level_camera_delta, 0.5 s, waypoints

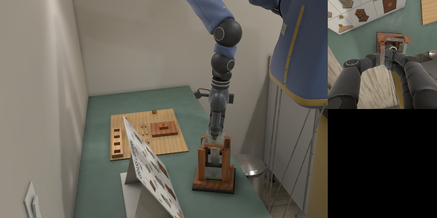R 149 606 1108, -9 100 3, 22 -1 98, 7, tips 0 -15 177, 15 14 178, -15 15 178. Base. Camera 850, -2 41 91, 100 6 0

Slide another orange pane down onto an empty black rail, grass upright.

R496501500500503501493t500515494i500487495m500489496 B500500500
